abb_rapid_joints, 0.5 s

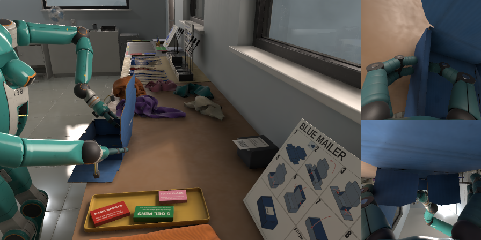R joints 41 54 -58 86 -50 46 -8, 418 -112 30, 0 87 -50, -100 -5 -8, 126, tips 0 -99 129, 12 97 132, -12 98 132. L joints 84 51 -117 114 -1 -49 -128, 480 123 35, 66 -28 -69, -5 -94 34, 19, tips 0 19 129, 12 -14 129, -12 -20 130. Torso joints 482. Base. Camera 584 -1135 576, 13 92 -38, 99 -14 0
T_ROB_R: MoveAbsJ [41.4,54.4,-58.4,86.3,-49.7,46.0,-7.7], vmax, fine, tool0;
T_ROB_R: g_MoveTo 126.1;
T_ROB_R: Set_thumb [0.0,-98.5,129.4];
T_ROB_R: Set_index [11.5,97.1,131.9];
T_ROB_R: Set_middle [-11.5,97.7,132.1];
T_ROB_L: MoveAbsJ [84.1,51.0,-117.0,114.3,-1.2,-49.1,-128.4], vmax, fine, tool0;
T_ROB_L: g_MoveTo 19.3;
T_ROB_L: Set_thumb [0.0,19.4,128.6];
T_ROB_L: Set_index [11.5,-13.9,128.6];
T_ROB_L: Set_middle [-11.5,-20.1,129.6];
Set_torso [482.2];
Set_base [0.0,0.0,0.0];

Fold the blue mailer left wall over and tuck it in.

T_ROB_R: Set_thumb [0.0,-97.4,129.2];
T_ROB_R: Set_index [11.5,97.4,131.6];
T_ROB_R: Set_middle [-11.5,97.6,132.2];
T_ROB_L: MoveAbsJ [83.9,51.3,-116.8,114.5,-1.8,-49.1,-128.1], vmax, fine, tool0;
T_ROB_L: g_MoveTo 0.0;
T_ROB_L: Set_thumb [0.0,7.9,124.1];
T_ROB_L: Set_index [11.5,-6.6,126.7];
T_ROB_L: Set_middle [-11.5,-6.4,125.6];
Set_base [0.1,0.0,0.0];
